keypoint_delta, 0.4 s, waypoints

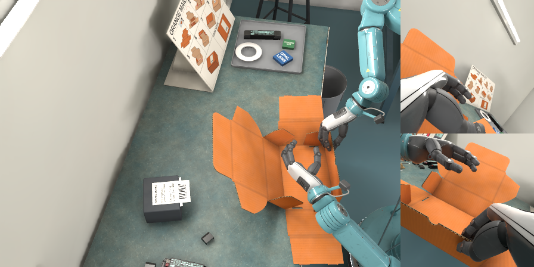R 357 1245 850, -2 94 -34, -100 -2 1, 0, tips 16 40 124, 21 52 125, 7 52 125. L 250 1143 778, 25 7 96, 96 14 -26, 51, tips 15 -14 125, 21 -79 125, 4 -80 125. Base. Camera 2114, -4 80 59, 100 5 0

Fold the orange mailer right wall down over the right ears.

R506500511495500500495500502t503530485i498482490m498488493 L500500500496499501504501499t500500500i500500500m500501500 B500500500
